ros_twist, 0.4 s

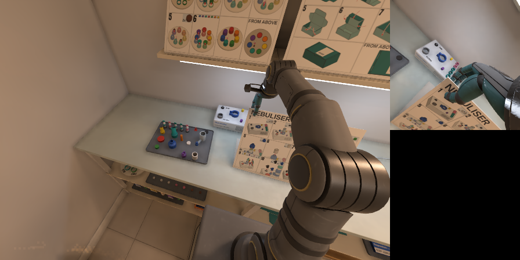R 533 75 255, -21 0 -98, 98 -1 -21, 25, tips 12 21 104, 20 58 105, 5 59 105. Base. Head 17 49. Camera 14 182 662, 63 19 -75, 29 -96 0

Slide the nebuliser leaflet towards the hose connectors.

twist: {linear: {x: 0.000, y: 0.000, z: 0.000}, angular: {x: 0.00, y: 0.00, z: 0.00}}
gripper: {position: 0.009}
thumb: {thumb_x: 0.000, thumb_y: 0.013, thumb_z: 0.000}
index: {index_x: 0.000, index_y: -0.019, index_z: 0.000}
middle: {middle_x: 0.000, middle_y: -0.016, middle_z: 0.000}
cmd_vel: {linear: {x: 0.000, y: 0.000}, angular: {z: 0.000}}
head: {pan: 0.00, tilt: 0.00}
